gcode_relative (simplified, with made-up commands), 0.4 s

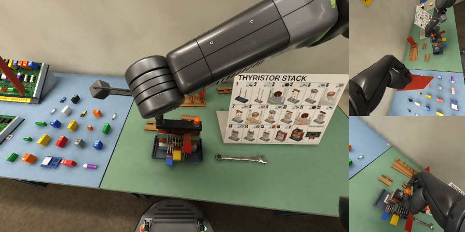R 362 41 234, -1 2 -100, 100 -7 -1, 4, tips 18 33 106, 19 59 108, 6 45 63, -10 43 56, -22 42 51. L 406 406 456, 0 0 -100, -50 87 0, 0, tips 15 -39 124, 20 -52 126, 4 -51 124, -13 -47 122, -27 -49 109. Base. Head 0 48. Camera 104 3 562, 62 0 -79, 0 -100 0

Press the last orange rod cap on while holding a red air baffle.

T1 G91 G1 X0.2 Y0.0 Z-1.3 A0.0 B0.0 C0.0 S0.0
T2 G91 G1 X0.4 Y0.0 Z-0.1
